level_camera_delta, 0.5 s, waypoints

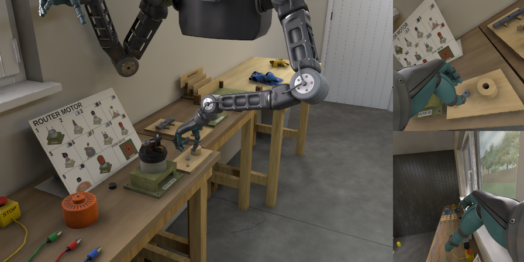R -405 123 1182, 22 62 -75, -74 -39 -54, 96, tips 15 -12 123, 21 106 124, 4 106 125, -13 107 122. L -38 642 1305, 1 100 0, 98 -1 -22, 34, tips 15 -22 124, 24 -71 126, 6 -71 125, -10 -41 66. Base. Camera 1548, 0 40 92, 100 1 0

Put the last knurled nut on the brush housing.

Rt500500500 L499540499500500500501t500500500i500500500m500500500r500500499
